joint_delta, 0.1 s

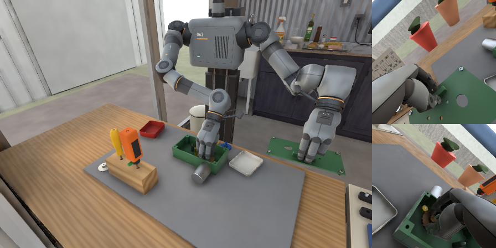R joints 62 4 -79 69 21 -79 96, 592 147 44, 5 0 -100, 98 -17 5, 20, tips 17 28 124, 25 65 125, 6 65 124, -13 40 67. L joints 20 45 6 94 48 -78 -5, 614 446 163, 0 0 -100, -99 16 0, 6, tips 18 -37 124, 25 -60 124, 6 -58 124, -13 -38 60. Torso joints 668. Camera 1143 325 548, -76 -38 -53, -42 91 -4

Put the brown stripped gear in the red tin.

R499500500498502501499499t500502499i500498500m500500500r500500500 L502501499499500498501494t504470487i499514494m500514493r500500500
